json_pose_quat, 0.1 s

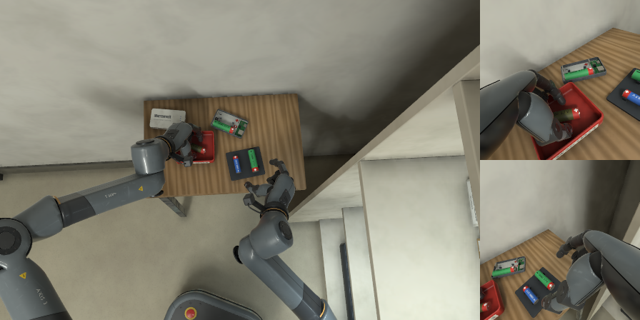R 615 37 117, 28 58 -77, 85 -53 -8, 47, tips 17 3 124, 27 89 125, 6 44 75, -13 40 66. L 647 246 21, -2 -35 -94, -98 -19 9, 19, tips 17 -23 123, 26 -73 125, 6 -44 74, -13 -41 66. Base. Camera 384 31 1176, 23 7 -97, 35 -94 2
{"right": {"position": [0.615, 0.037, 0.117], "rotation": [0.200, -0.828, -0.444, -0.278], "gripper": 0.047, "thumb": [0.017, 0.003, 0.124], "index": [0.027, 0.089, 0.125], "middle": [0.006, 0.044, 0.075], "ring": [-0.013, 0.040, 0.066]}, "left": {"position": [0.647, 0.246, 0.021], "rotation": [0.142, 0.765, -0.619, 0.105], "gripper": 0.019, "thumb": [0.017, -0.023, 0.123], "index": [0.026, -0.073, 0.125], "middle": [0.006, -0.044, 0.074], "ring": [-0.013, -0.041, 0.066]}, "base": [0.000, 0.000, 0.000]}

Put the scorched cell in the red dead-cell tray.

{"right": {"rotation": [0.200, -0.828, -0.444, -0.279], "thumb": [0.016, 0.003, 0.124], "index": [0.028, 0.089, 0.125], "middle": [0.006, 0.044, 0.074]}, "left": {"position": [0.648, 0.245, 0.038], "rotation": [0.142, 0.762, -0.623, 0.105], "thumb": [0.017, -0.022, 0.123], "index": [0.026, -0.072, 0.125], "middle": [0.006, -0.044, 0.075]}}
